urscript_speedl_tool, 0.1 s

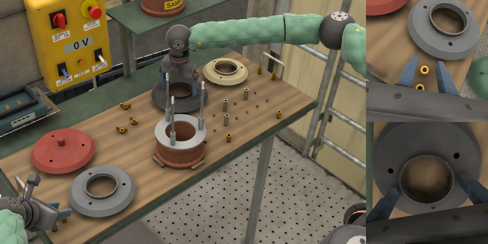R -3 980 1296, 0 100 0, 94 0 -35, 110. L -316 979 753, 36 68 63, 87 0 -50, 34. Base. Camera 1043, 1 66 75, 100 -1 0

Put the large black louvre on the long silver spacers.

speedl(in_tool([0.000, 0.000, 0.000, 0.00, 0.00, 0.00]), a=5) # right
rq_move(0) # right
speedl(in_tool([0.000, 0.000, 0.000, 0.00, 0.00, 0.00]), a=5) # left
rq_move(176) # left
set_base([0.000, 0.000, 0.00])
